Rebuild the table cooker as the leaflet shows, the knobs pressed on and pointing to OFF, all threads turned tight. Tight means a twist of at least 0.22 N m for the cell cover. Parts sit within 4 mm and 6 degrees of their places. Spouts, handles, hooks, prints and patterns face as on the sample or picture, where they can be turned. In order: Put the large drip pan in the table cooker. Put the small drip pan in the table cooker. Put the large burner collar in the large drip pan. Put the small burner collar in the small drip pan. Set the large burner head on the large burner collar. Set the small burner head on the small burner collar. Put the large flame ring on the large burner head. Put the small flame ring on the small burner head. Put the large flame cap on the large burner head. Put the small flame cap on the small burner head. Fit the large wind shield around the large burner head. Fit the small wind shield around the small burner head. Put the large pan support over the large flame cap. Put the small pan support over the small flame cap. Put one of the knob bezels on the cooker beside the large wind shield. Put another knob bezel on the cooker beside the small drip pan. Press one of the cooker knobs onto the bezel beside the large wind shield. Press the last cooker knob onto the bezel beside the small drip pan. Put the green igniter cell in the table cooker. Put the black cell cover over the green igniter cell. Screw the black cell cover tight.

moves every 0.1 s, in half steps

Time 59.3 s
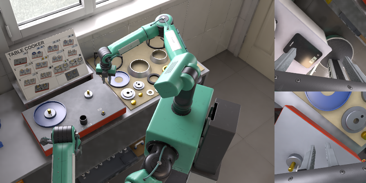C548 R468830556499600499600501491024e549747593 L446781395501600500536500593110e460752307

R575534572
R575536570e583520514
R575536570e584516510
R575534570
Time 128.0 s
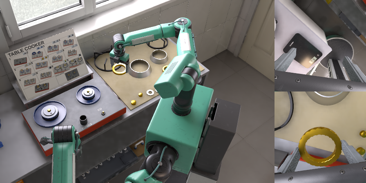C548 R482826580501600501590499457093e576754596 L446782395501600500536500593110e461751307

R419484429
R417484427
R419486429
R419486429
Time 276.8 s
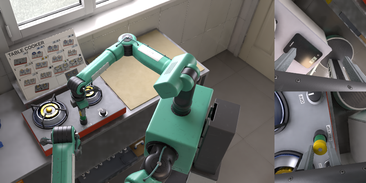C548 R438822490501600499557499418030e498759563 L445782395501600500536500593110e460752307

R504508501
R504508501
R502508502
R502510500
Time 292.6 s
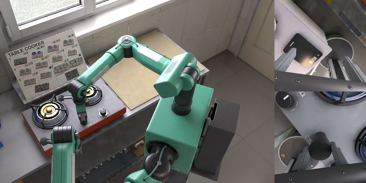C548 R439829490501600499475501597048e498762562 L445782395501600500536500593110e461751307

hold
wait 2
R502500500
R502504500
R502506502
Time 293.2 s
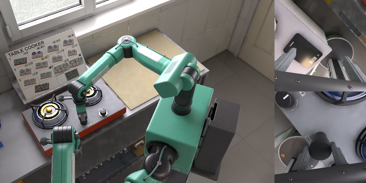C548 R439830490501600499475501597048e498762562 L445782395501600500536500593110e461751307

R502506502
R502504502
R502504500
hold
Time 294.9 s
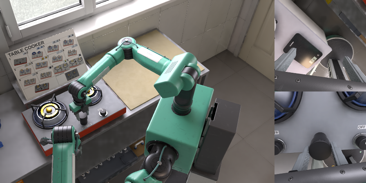C548 R439831490501600499579500561048e498765562 L446782395501600500536500593110e461751307

R502504500502608498500
R502504500502608498500e495500495
R502504500502608498500
R502504500502606498500
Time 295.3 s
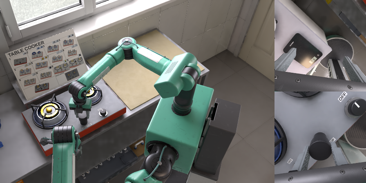C548 R439831490500600498599499484048e498765562 L446782395500600500536500593110e461751307

R500504500502606498500
R500504500502608498500
R500504500502608498500
R500504500500608498500
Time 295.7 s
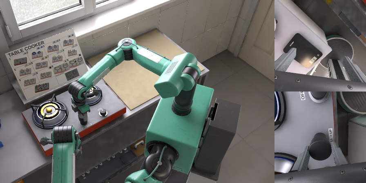C548 R439831490501600499556499417048e498766562 L446782395500600500536500593110e461751307

R500504500500606500500
R500504500500608500500
R500504500500608500500
R500504500502606500500
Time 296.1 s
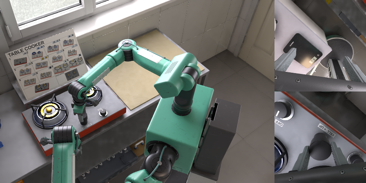C548 R439831490501600499478499402048e499768562 L446782395500600500536500593110e461751307

R500504500502606500500
R500504500502608500500
R500504502502608500500
R500504502502608500500
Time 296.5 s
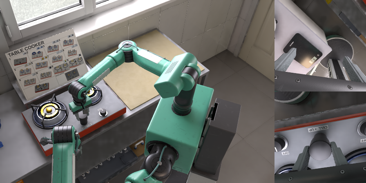C548 R439831490501600499414500449048e499771562 L446782395500600500536500593110e461751307

R500504502502608498500e497502496
R500504502502604498500
R500504502502586498500
R500504502502566498513
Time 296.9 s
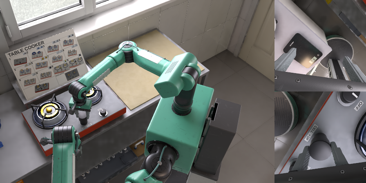C548 R439831490500600499402501521048e499771562 L446782395500600500536500593110e461751307

R500504500502536498500
R502502500
hold
R504496501500500500500
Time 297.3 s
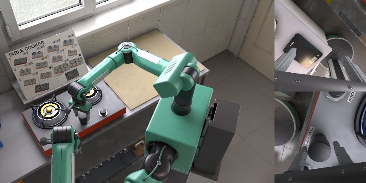C548 R438832490501600499407501536061e499772562 L445782395501600500536500593110e461751307

hold
hold
hold
R502498500500476500500
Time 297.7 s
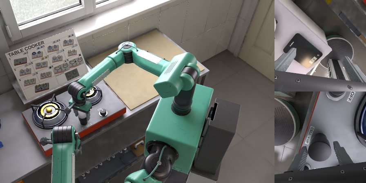C548 R438832490501600499406502534061e499772562 L445782395501600500536500593110e461751307

R502498500500448500500
R502498502498422500500
R502498502498402500500
R502498502498396500500
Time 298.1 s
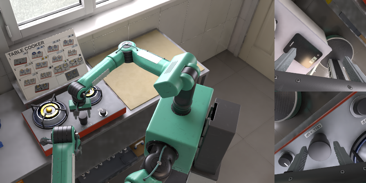C548 R438832490501600499404501472061e499771562 L445782395501600500536500593110e461751307

R504498499498394500500
R504500501500392502500
R502500502500392502500
R502498502498394500500
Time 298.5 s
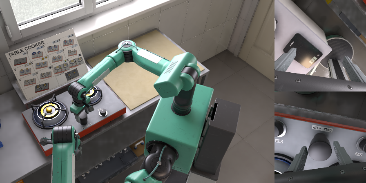C548 R438832490501600499455500411061e499770562 L446782395501600500536500593110e461751307

R502498502498394500500e495488497
R502498502498392500500
R502498500498394500500
R502498502498394500500
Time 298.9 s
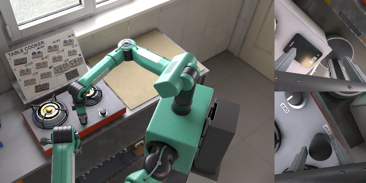C548 R438832490501600499534498406061e498768562 L445782395501600500536500593110e461751307

R502498502498394500500
R502498502500392500500
R502498500500392500500
R502498500498392500500
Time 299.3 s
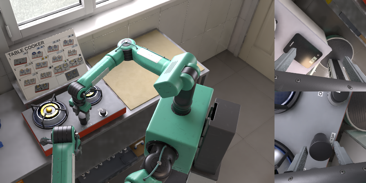C548 R438832490502600499588498452061e498767562 L445782395501600500536500593110e461751307

R504498501498394500500e498492498
R504498501498394500500
R502498502498394500500
R502500502498394500500
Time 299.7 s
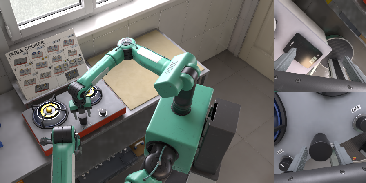C548 R438832490501600499592499540061e498765562 L445782395501600500536500593110e461751307

R502498502498392500500
R502498500498394500500
R502498500500394500500e498492498
R502498502500392500500
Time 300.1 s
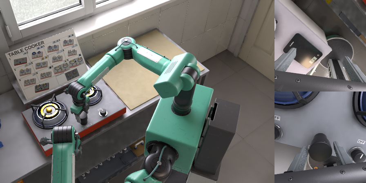C548 R438832490501600499534500594061e498764562 L445782395501600500536500593110e461751307

R502498502498392500500
R502498502498394500500
R504498501500396500500
R502498500500414500500
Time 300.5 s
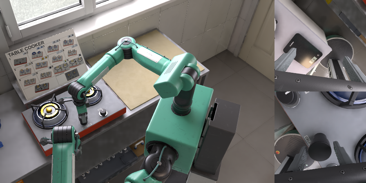C548 R439832490502600499457501590061e498764562 L445782395501600500536500593110e461751307

R502498500498436500500e495494495
R502498502500466500500
hold
hold
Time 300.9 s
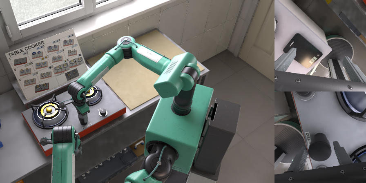C548 R438832490502600500439501579061e498762562 L446782395501600500536500593110e461751307

R502500500498500500481
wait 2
R503498504
hold
R502498502500500502493
R502498502500500502504
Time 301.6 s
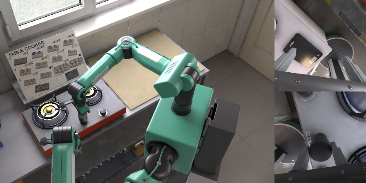C548 R438832490502600499438502579048e498763562 L445782395501600500536500593110e461751307

hold
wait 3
R503498504500526500500
R503498504502554500500
R502498502502578500500
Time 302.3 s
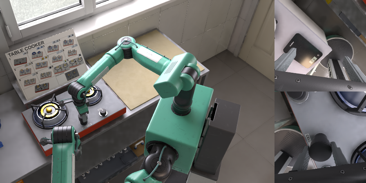C548 R438832490502600499455502589048e498763562 L445782395501600500536500593110e461751307

R502498502502598500500
R502498502502606500500
R502498502504604499500
R502498502504606499500
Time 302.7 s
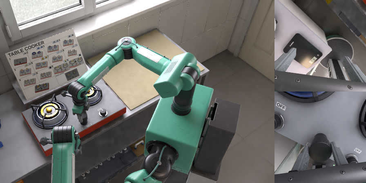C548 R438832490501600498530501595048e498764562 L445782395501600500536500593110e461751307

R502498502504606499500
R502498502504606499500
R502498500504608497500
R502498500502608498500
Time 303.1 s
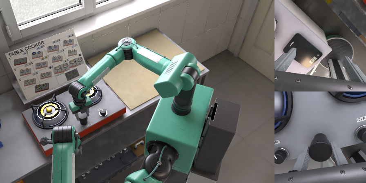C548 R439832490501600498590500543048e499766562 L446782395501600500536500593110e461751307

R502498500502606498500e495498495
R502498500502606498500
R502498500502608498500
R500498500502606498500
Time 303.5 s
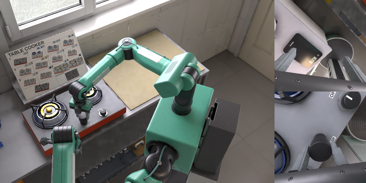C548 R439832490500600499593499463048e499766563 L446782395501600500536500593110e461751307

R500498500502606498500
R500498500502608498500
R500498500500606500500
R498498500500608500500
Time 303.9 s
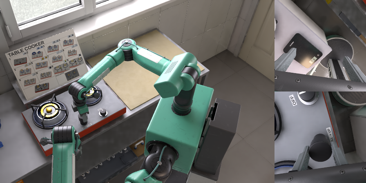C548 R439832490501600499538499408048e499768562 L446782395501600500536500593110e461751307

R498498500502608500500
R498498500502608500500
R498498502502608502500
R498498502502606502500
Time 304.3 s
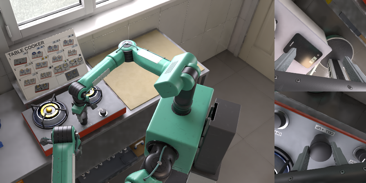C548 R439832490501600498458499409048e499770562 L446782395501600500536500593110e461751307

R498498502502606500500e497504496
R498498502504606499500
R499498504504608499500
R501498504504608499500
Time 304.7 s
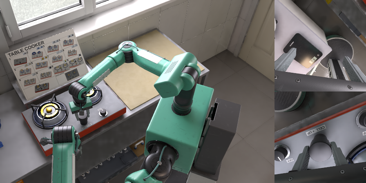C548 R439832490500600498405500468048e499771562 L446782395501600500536500593110e461751307

R501498504504604497500
R501498504502586498500
R501498504502564498513
R501498504502534498500
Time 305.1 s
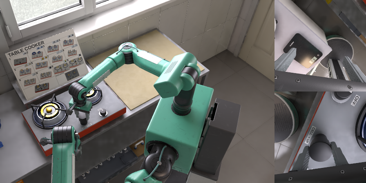C548 R438832490500600499405501532056e499773562 L445782395501600500535500593110e461751307

R502498502500512498500
hold
hold
hold
hold
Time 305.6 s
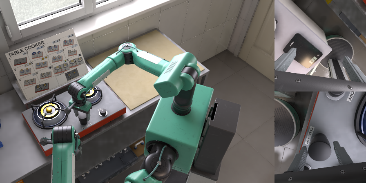C548 R438832490501600499407502537061e499773562 L445782395501600500536500593110e461751307

R502500502500474500500
R502500502500446500500e498490500
R502498500500422500500
R504498499498402500500
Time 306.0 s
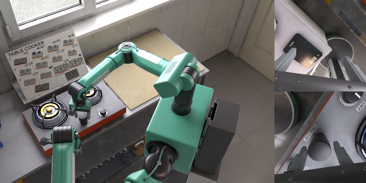C548 R438833490502600500400502502061e499772562 L445782395501600500536500593110e461751307

R502496500498394500500
R502498502498394500500
R502498502498394500500
R502498502498394500500
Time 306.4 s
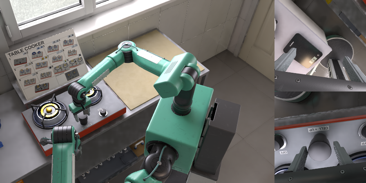C548 R438832490502600499430500429061e499770562 L445782395501600500536500593110e461751307

R502498502498394500500e500488502
R502498502498394502500
R502498500498392502500
R504500499500394500500
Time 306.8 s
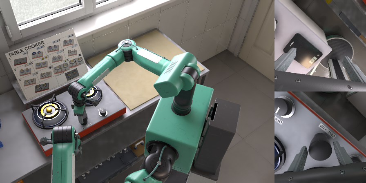C548 R438833490501600499504499400061e499768562 L446782395501600500536500593110e461751307

R502498502500394500500
R502498502498392500500
R502498502498394500500
R504498501498394500500
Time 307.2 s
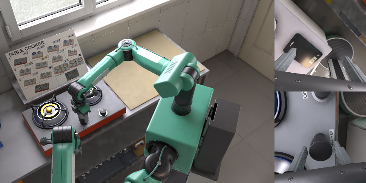C548 R438833490501600499576498435061e498767562 L445782395501600500536500593110e461751307

R502498500498394500500e498492498
R502498500498394500500
R502498502500392500500
R502498502500394500500
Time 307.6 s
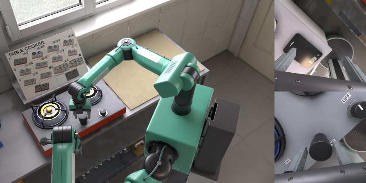C548 R438833490501600499599499510061e498766562 L445782395501600500536500593110e461751307

R502498502498394500500
R502498502498394500500
R504498501498392500500e498492498
R504498499498394500500
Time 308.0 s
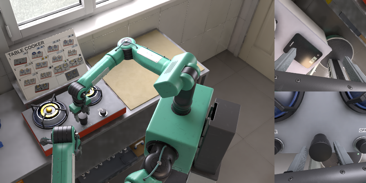C548 R439833490501600499561500579061e498765562 L445782395501600500536500593110e461751307

R502498500500392500500
R502498502500392500500
R502498502498392500500
R502498502498398500500
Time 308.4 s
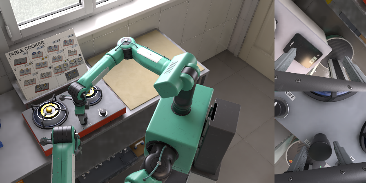C548 R439832490502600499483501599061e498764562 L445782395501600500536500593110e461751307

R502498502500414500500
R502498500500436500500
R502498500500466500500
R502498502500488500500
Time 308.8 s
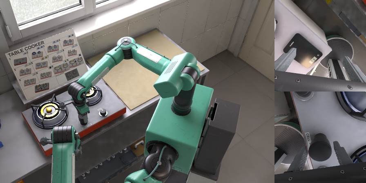C548 R439832490502600500439501579061e498764562 L445782395501600500536500593110e461751307

hold
R502498502500502500481
hold
hold
